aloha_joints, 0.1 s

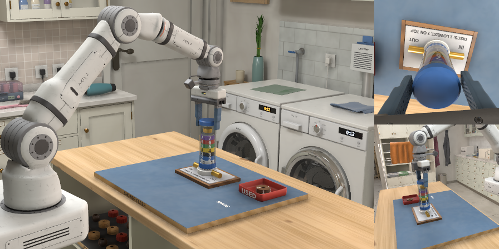R joints 0 41 74 0 66 -5, 700 0 203, -1 0 -100, -9 100 0, 65. Torso joints 575. Camera -637 -1317 683, 66 70 -25, 73 -69 1
[0.001, 0.708, 1.288, 0.002, 1.154, -0.094, 0.59, 0.575]

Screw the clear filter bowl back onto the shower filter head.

[0.002, 0.707, 1.292, 0.005, 1.148, -0.611, 0.59, 0.575]
